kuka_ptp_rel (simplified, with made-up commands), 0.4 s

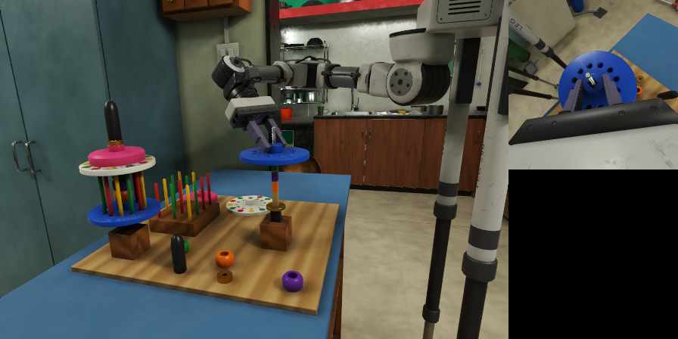R joints 45 94 -87 116 -40 79 -78, 536 190 1046, -59 41 -69, 57 82 0, 35. Torso joints 685. Base. Camera 351 862 1172, 31 -92 -25, -95 -31 -4

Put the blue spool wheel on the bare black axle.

PTP_REL {A1 -0.31, A2 -5.50, A3 -8.76, A4 -0.20, A5 -7.95, A6 -4.03, A7 -3.78}
GRIP(0.2)
SET_torso({t1 6.7})
